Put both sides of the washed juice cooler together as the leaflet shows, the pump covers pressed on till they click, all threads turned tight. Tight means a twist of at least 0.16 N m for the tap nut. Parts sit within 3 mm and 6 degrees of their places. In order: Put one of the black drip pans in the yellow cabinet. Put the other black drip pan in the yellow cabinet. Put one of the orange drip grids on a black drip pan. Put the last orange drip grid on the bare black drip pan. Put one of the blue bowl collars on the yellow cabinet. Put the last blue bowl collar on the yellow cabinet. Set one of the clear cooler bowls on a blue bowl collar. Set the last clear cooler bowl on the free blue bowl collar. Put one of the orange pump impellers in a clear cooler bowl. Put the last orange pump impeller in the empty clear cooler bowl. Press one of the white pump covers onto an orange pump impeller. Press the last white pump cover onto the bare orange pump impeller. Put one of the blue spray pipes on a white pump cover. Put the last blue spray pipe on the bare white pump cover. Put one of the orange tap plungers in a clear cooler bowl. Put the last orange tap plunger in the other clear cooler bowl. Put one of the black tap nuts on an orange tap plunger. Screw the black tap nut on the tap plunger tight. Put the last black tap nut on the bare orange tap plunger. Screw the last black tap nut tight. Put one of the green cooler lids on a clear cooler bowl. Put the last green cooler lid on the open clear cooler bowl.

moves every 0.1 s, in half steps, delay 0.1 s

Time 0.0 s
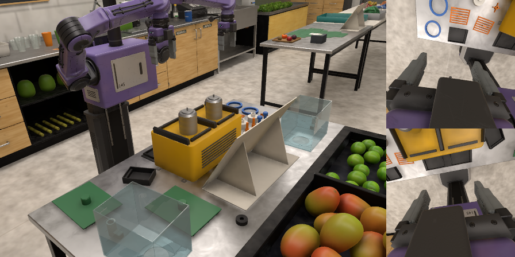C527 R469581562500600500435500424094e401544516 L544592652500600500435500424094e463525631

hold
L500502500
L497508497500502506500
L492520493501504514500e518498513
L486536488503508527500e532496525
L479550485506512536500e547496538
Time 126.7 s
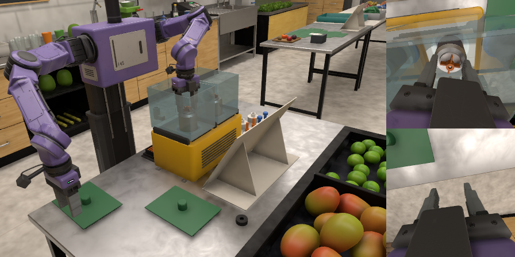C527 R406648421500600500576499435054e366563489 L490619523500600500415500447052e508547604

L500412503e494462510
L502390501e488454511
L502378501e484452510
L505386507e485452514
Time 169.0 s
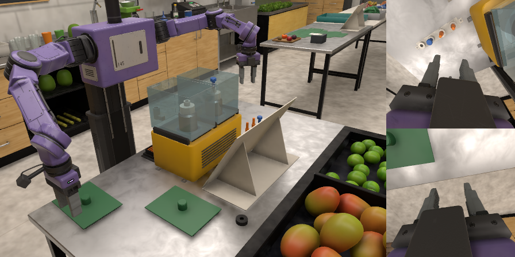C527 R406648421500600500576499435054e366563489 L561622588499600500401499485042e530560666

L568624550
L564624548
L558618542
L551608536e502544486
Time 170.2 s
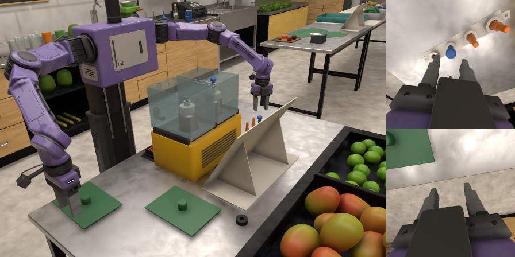C527 R406648421500600500576500435054e366563489 L579657601500600500401500484042e531573663

L500510500
L498522499
L498540499
L498550499498498499500
L500552500
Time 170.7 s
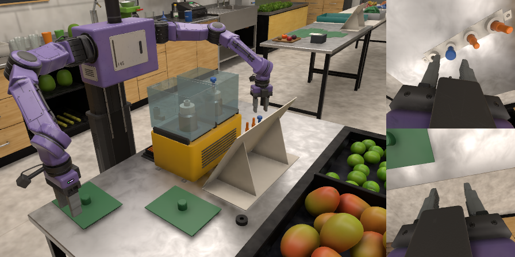C527 R406648421500600500576499435054e366563489 L579661600500600500401500484042e531575661

L499546502
L499536502
L499530502
hold
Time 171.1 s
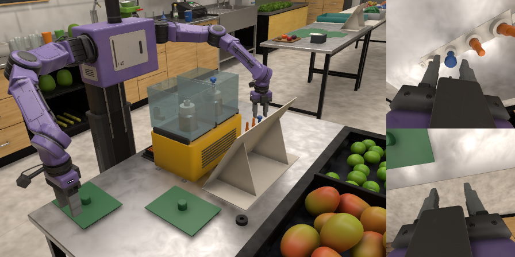C527 R406648421500600500576499435054e366563489 L579668601500600500401500484042e531577659

hold
hold
hold
hold
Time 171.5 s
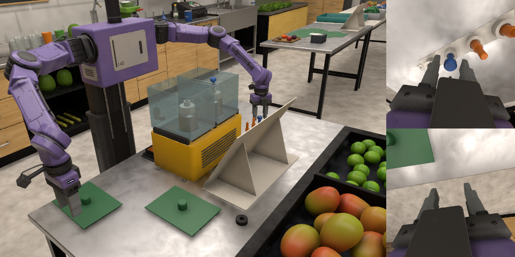C527 R406648421500600500576499435054e366563489 L579670600500600500401500484042e531578659

L500500500500500500460
L500500500500500500460
L500500500500500500472
hold
L500494500
L500482500
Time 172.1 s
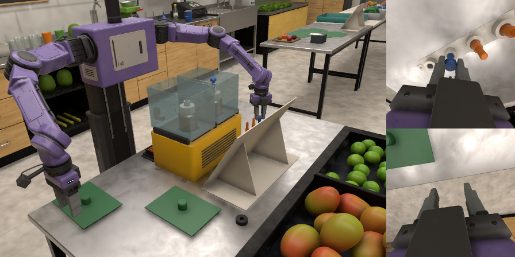C527 R406648421500600500576499435054e366563489 L579670600500600500401500484024e531578659

L500466500
L498450499e500484518
L489430491
L479410482
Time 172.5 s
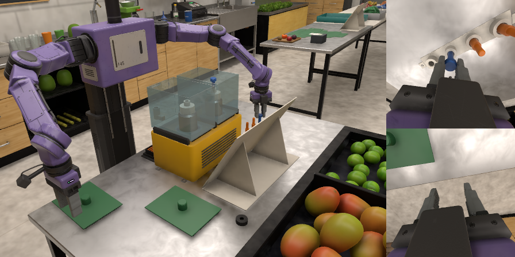C527 R406648421500600500576500435054e366563489 L579665600500600499401500484024e531575661

L467390471
L455378464
L449372458e500454513
L444370454
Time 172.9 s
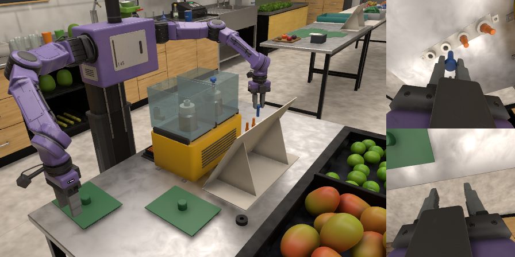C527 R406648421500600500576500435054e366563489 L574648596501600499401501484024e531567665

L443370453
L441370452
L440372451
L440372451e497448479
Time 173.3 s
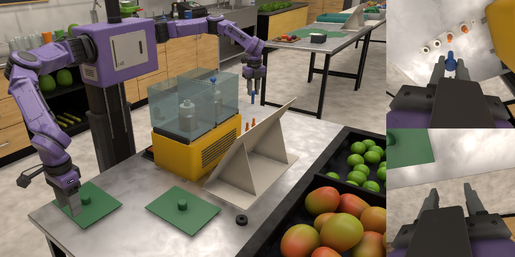C527 R406648421500600500576500435054e366563489 L565628589501600499401501484024e530560665

L441372449e497450473
L441370449
L441370449
L442370448
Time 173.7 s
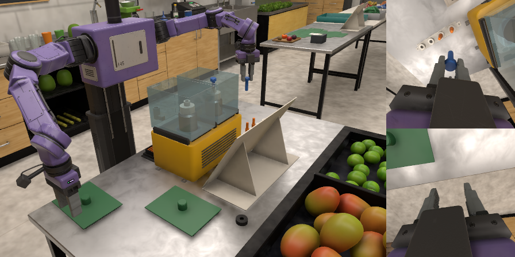C527 R406648421500600500576500435054e366563489 L556608581501600499401501484024e529551661

L439374445e485436453
L438378441e482438445
L430388434e479440439
L421402426e475440431
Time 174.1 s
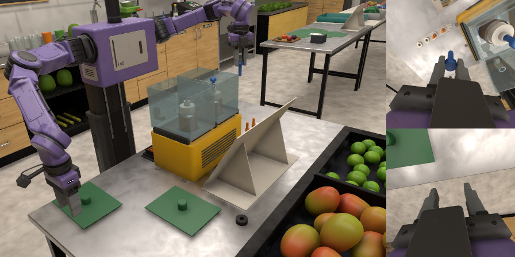C527 R406648421500600500576499435054e366563489 L546588573500600500401500484024e527541653

L410424417e472446425
L401448409e470456419
L395472404e468466414
L391488400e466474410
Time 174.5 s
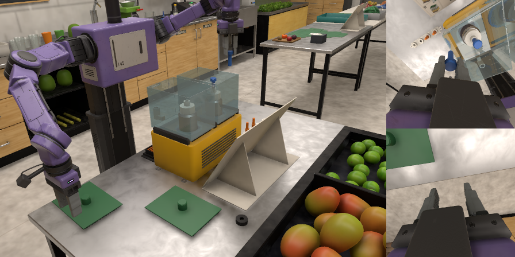C527 R406648421500600500576499435054e366563489 L532577560501600500401501484024e522533641

L391502400e463482408
L391510400e459488404
L391518400e456496404
L391524400e450502402
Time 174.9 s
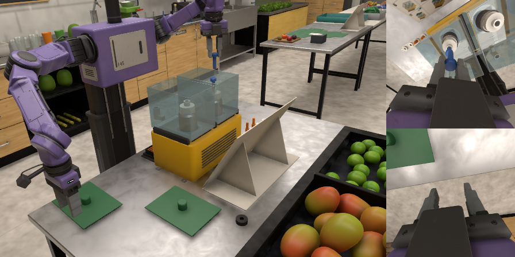C527 R406648421500600500576499435054e366563489 L515577545501600500401501484024e515531626

L394536403e450512402
L401550407e451520407
L413564420e459528419
L434576438e470534437
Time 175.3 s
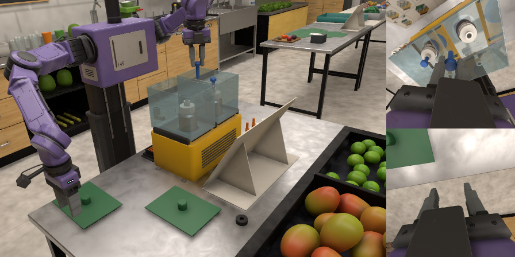C527 R406648421500600500576499435054e366563489 L498582530500600501401500484024e507533611

L456578459e484534457
L476570476e497532476
L488552490
hold
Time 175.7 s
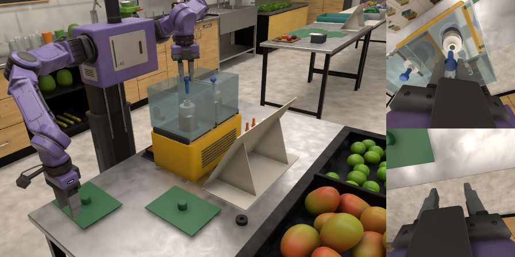C527 R406648421500600500576499435054e366563489 L491594523500600500401500484024e505538606

L500514500500502500500
L500504500
hold
hold
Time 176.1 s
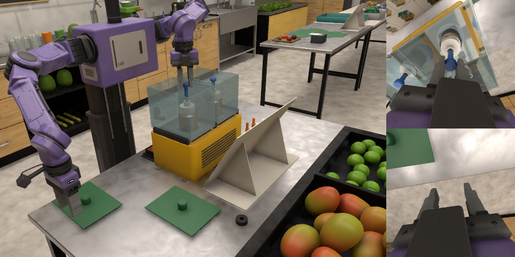C527 R406648421500600500576499435054e366563489 L490596523500600500401500484024e505539606

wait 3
L502502501
L502508501
L502512501
L500514500
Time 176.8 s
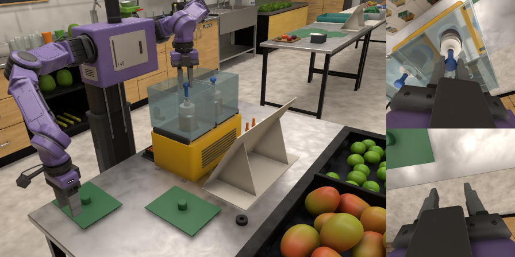C527 R406648421500600500576499435054e366563489 L491597523500600500401500484024e506539606

L500514500
L500514500
L499514502
L499514502
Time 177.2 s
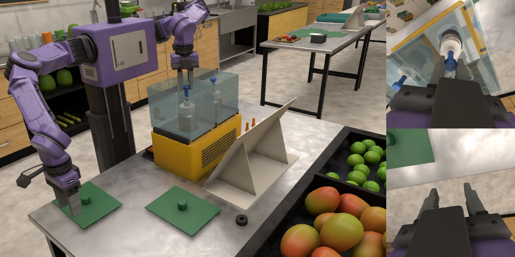C527 R406648421500600500576499435054e366563489 L491599523500600500401500485024e506540605

L502514501
L502514501
L502514501
L500514500
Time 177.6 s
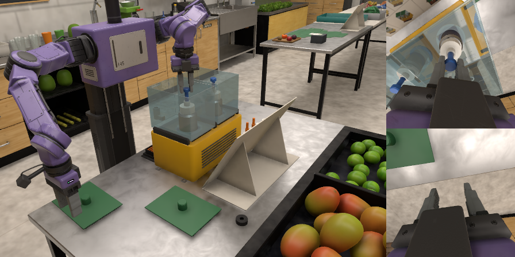C527 R406648421500600500576499435054e366563489 L491602523500600500401500484024e506541605

L500512500
hold
hold
hold
L500504500499500502516
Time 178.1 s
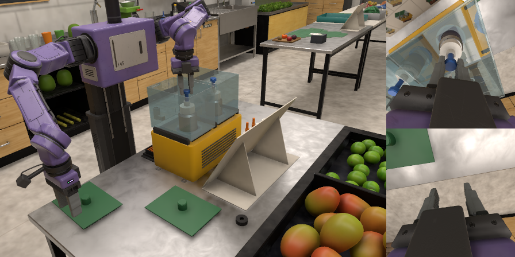C527 R406648421500600500576499435054e366563489 L491603523500600500401500484024e506541605

hold
hold
hold
L499488502
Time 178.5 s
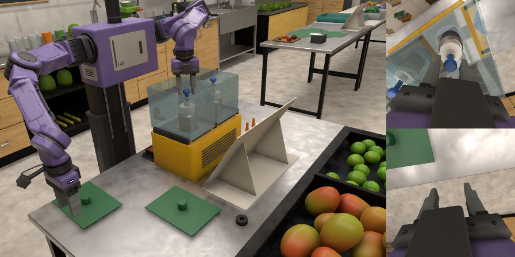C527 R406648421500600500576500435054e366563489 L491603523500600500401500484040e507541605

L499470502
L502448501e495482503
L505432504e493476508
L517426517e501472520
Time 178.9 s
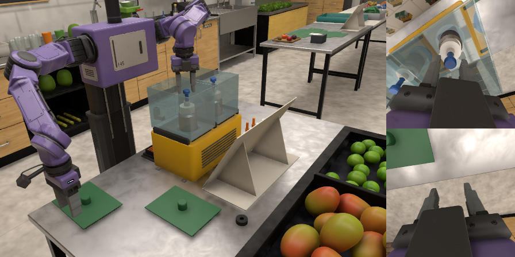C527 R406648421500600500576500435054e366563489 L491599523500600499401500484040e506539606

L537428534e515472537
L559440557498500499500
L584452578496500499500
L600468592494500498500e560486605
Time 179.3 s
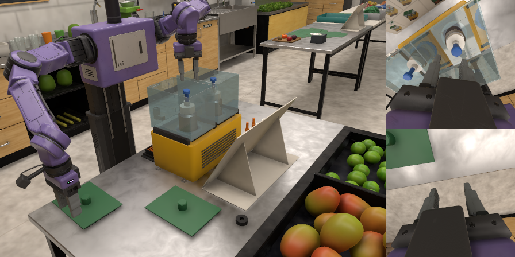C527 R406648421500600500576499435054e366563489 L496588528500600499401500484040e510534614

L609480600493500499500e564500616
L611494604493500499500e563512620
L611502604490500499500e556520622
L613506605491500498500e547526623
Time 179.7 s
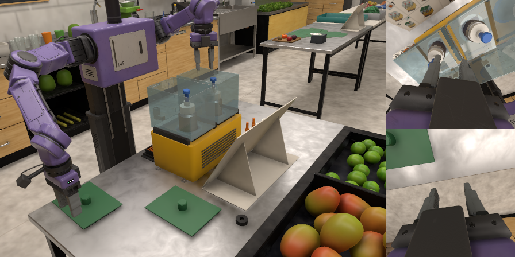C527 R406648421500600500576500435054e366563489 L513585543501600494401500485040e520535632

L613510605491500498500e539532621
L614514604491500498500e531538617
L614522601489500498500e525544612
L611538595489500498500e519552604
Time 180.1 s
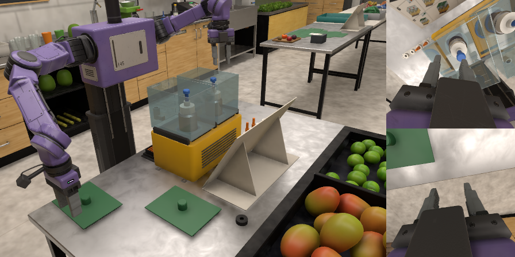C527 R406648421500600500576500435054e366563489 L531586558502599488401500485040e526541651

L603560586490498496500e514558591
L592586571491498498500
L581608556491500498500
L568626540491500498500
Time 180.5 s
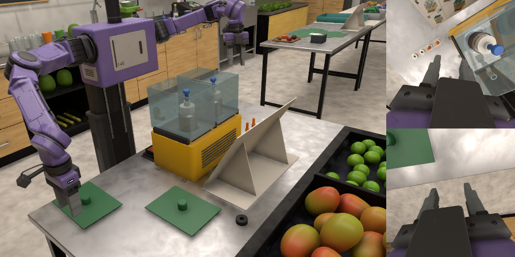C527 R406648421500600500576499435054e366563489 L547596571503598482401500484040e529550664

L555636529489500498500
L543644521489500498500e505564528
L532648515487500497500e503564524
L523650510490500496500e503562515
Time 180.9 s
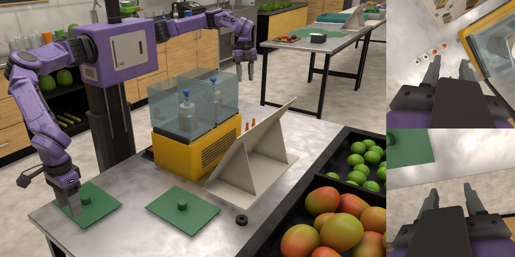C527 R406648421500600500576499435054e366563489 L556616576503597477401499484040e530559669

L516652506490500496500e503558505
L512644505e501550496
L507632504494500498500e502546491
L504610501e502538489
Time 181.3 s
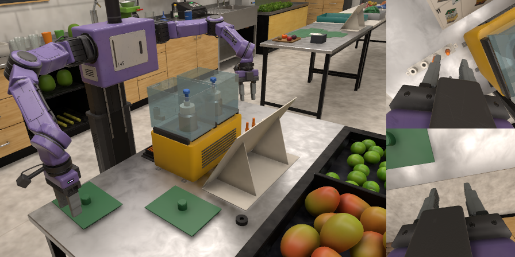C527 R406648421500600500576499435054e366563489 L559640577504596473401499484040e530568669

L500586500
L498558499
L498534499
hold
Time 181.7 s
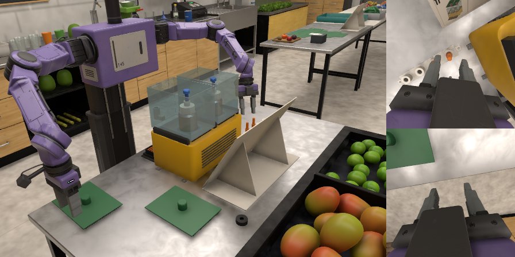C527 R406648421500600500576500435054e366563489 L559653577504596471401500485040e530572667

hold
hold
hold
L500510500497500500490
